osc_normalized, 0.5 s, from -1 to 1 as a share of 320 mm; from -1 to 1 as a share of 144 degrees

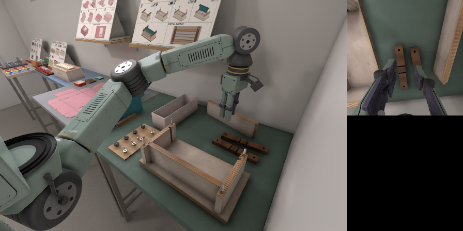R 771 -175 151, -3 4 -100, 98 -19 -4, 36. Base. Camera 252 -349 478, 64 55 -54, 62 -78 -5

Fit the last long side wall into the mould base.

[0.308, -0.027, -0.073, -0.011, -0.001, -0.030, 0.40, 0.000, 0.000, 0.000]
